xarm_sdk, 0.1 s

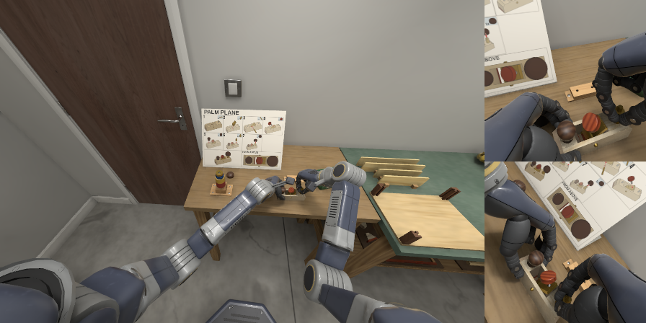R 562 -201 59, 0 1 -100, 87 49 0, 2, tips 15 39 124, 22 50 123, 7 63 125, -10 40 64, -21 39 58. L 562 -123 27, 5 -53 -85, -100 -8 -1, 32, tips 16 -23 124, 24 -69 125, 7 -69 125, -10 -43 56, -22 -42 51. Base. Head 6 43. Camera 116 8 625, 73 8 -68, 11 -99 0
right.set_servo_cartesian([562.5, -201.2, 59.3, 179.8, -0.4, 119.5])
right.set_gripper_position(21)
right.move_thumb(15.1, 38.9, 124.0)
right.move_index(22.4, 49.9, 123.4)
right.move_middle(6.6, 62.5, 125.5)
right.move_ring(-10.3, 40.2, 63.9)
right.move_little(-21.1, 39.2, 58.1)
left.set_servo_cartesian([561.8, -122.6, 27.4, -179.5, -32.0, -85.9])
left.set_gripper_position(282)
left.move_thumb(16.5, -22.6, 124.1)
left.move_index(24.2, -69.5, 125.2)
left.move_middle(6.6, -69.3, 124.5)
left.move_ring(-9.7, -42.6, 55.9)
left.move_little(-22.1, -42.1, 50.8)
base.move(0.0, 0.0, 0.0)
head.move(6.1, 43.1)

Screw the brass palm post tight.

right.set_servo_cartesian([564.5, -200.8, 59.5, 179.9, -0.4, 103.0])
right.set_gripper_position(0)
right.move_thumb(17.2, 55.9, 117.6)
right.move_index(21.9, 47.4, 122.5)
right.move_middle(5.5, 50.3, 120.4)
right.move_ring(-10.3, 40.2, 61.0)
right.move_little(-20.3, 39.2, 56.0)
left.set_servo_cartesian([561.6, -121.9, 24.9, -179.7, -31.8, -85.7])
left.set_gripper_position(149)
left.move_thumb(19.2, -55.6, 112.2)
left.move_index(21.8, -52.2, 120.2)
left.move_middle(5.7, -54.0, 118.6)
left.move_ring(-9.8, -42.8, 55.8)
left.move_little(-21.8, -42.1, 50.7)
base.move(0.1, -0.2, 0.0)
head.move(6.0, 43.1)
